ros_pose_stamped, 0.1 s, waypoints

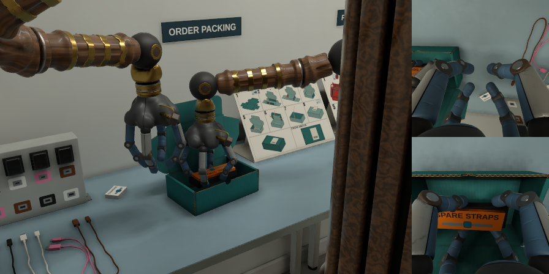R 559 39 68, 0 0 -100, 63 77 0, 70, tips 0 -46 178, 45 -1 178, -2 44 178, -45 1 178. L 472 234 196, 4 -5 -100, -77 63 -7, 43, tips 0 31 179, 31 0 179, 0 -31 179, -31 0 179. Base. Camera -406 577 590, 82 -46 -34, -50 -87 -4
right_pose: {position: {x: 0.5590, y: 0.0391, z: 0.0677}, orientation: {x: 0.336, y: 0.942, z: -0.003, w: 0.000}}
right_gripper: {position: 0.0705}
right_thumb: {thumb_x: 0.0000, thumb_y: -0.0457, thumb_z: 0.1779}
right_index: {index_x: 0.0446, index_y: -0.0010, index_z: 0.1778}
right_middle: {middle_x: -0.0024, middle_y: 0.0444, middle_z: 0.1778}
right_ring: {ring_x: -0.0452, ring_y: 0.0014, ring_z: 0.1780}
left_pose: {position: {x: 0.4725, y: 0.2338, z: 0.1964}, orientation: {x: -0.430, y: 0.902, z: -0.032, w: 0.009}}
left_gripper: {position: 0.0431}
left_thumb: {thumb_x: 0.0000, thumb_y: 0.0314, thumb_z: 0.1791}
left_index: {index_x: 0.0307, index_y: 0.0005, index_z: 0.1788}
left_middle: {middle_x: 0.0000, middle_y: -0.0313, middle_z: 0.1793}
left_ring: {ring_x: -0.0305, ring_y: 0.0004, ring_z: 0.1791}
base: {forward: 0.0000, left: 0.0000, turn_left: 0.000}

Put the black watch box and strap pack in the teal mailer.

right_pose: {position: {x: 0.5590, y: 0.0388, z: 0.0451}, orientation: {x: 0.340, y: 0.940, z: -0.002, w: -0.002}}
right_gripper: {position: 0.0556}
right_thumb: {thumb_x: 0.0000, thumb_y: -0.0364, thumb_z: 0.1751}
right_index: {index_x: 0.0305, index_y: 0.0089, index_z: 0.1728}
right_middle: {middle_x: 0.0085, middle_y: 0.0304, middle_z: 0.1728}
right_ring: {ring_x: -0.0302, ring_y: -0.0094, ring_z: 0.1729}
left_pose: {position: {x: 0.4724, y: 0.2338, z: 0.1964}, orientation: {x: -0.430, y: 0.902, z: -0.037, w: 0.011}}
left_gripper: {position: 0.0430}
left_thumb: {thumb_x: 0.0000, thumb_y: 0.0318, thumb_z: 0.1789}
left_index: {index_x: 0.0308, index_y: 0.0004, index_z: 0.1787}
left_middle: {middle_x: -0.0003, middle_y: -0.0317, middle_z: 0.1792}
left_ring: {ring_x: -0.0306, ring_y: 0.0004, ring_z: 0.1791}
base: {forward: -0.0006, left: 0.0002, turn_left: 0.000}
